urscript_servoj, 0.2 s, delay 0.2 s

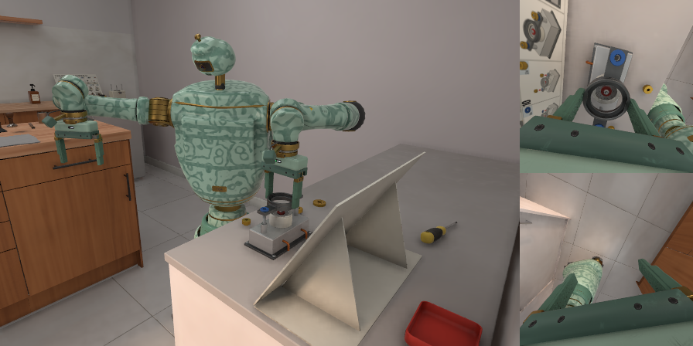R joints 122 76 -92 116 147 -128 87, 431 -372 153, 0 0 -100, 0 -100 0, 110. L joints 115 46 -95 91 136 -114 47, 559 260 121, 0 -1 -100, -58 -82 1, 76. Torso joints 224. Base. Camera 1318 274 447, -94 -9 -32, -10 99 2
servoj([2.1290, 1.3211, -1.6076, 2.0290, 2.5697, -2.2378, 1.5258]) # right
rq_move(0) # right
servoj([2.0083, 0.7975, -1.6577, 1.5902, 2.3760, -1.9883, 0.8284]) # left
rq_move(79) # left
set_torso([0.224])
set_base([0.000, 0.000, 0.0000])

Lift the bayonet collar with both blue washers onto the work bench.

servoj([2.0657, 0.6850, -1.6661, 1.5118, 2.4509, -2.0272, 0.8839]) # left
rq_move(96) # left
set_base([0.000, 0.000, 0.0004])
